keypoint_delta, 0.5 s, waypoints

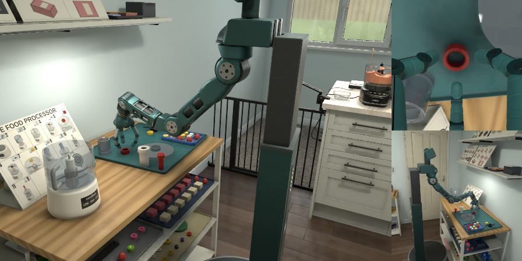R -325 644 1522, 0 100 1, 47 1 -88, 55, tips 0 -36 153, 31 18 152, -31 18 152. Base. Camera 699, 1 35 94, 100 -2 0

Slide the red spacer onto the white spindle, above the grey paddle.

R500533499498500504502500496t500501500i501500500m499500500 B500500500
